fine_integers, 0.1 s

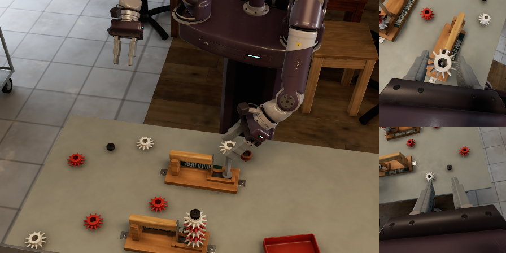R 352 -289 1104, 67 18 -72, 26 -97 0, 36. L 471 115 1016, 34 -57 -74, -87 -50 -2, 55. Base. Camera 1346 386 2001, -65 -29 -71, -42 91 1
35220,-28863,110421,-28037,-3649,-11208,3647,47135,11546,101597,22892,-13387,8900,5539,0,0,0

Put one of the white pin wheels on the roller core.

35215,-28861,110417,-28032,-3644,-11198,3647,47100,11581,98783,22911,-13377,8926,4561,0,-18,-4
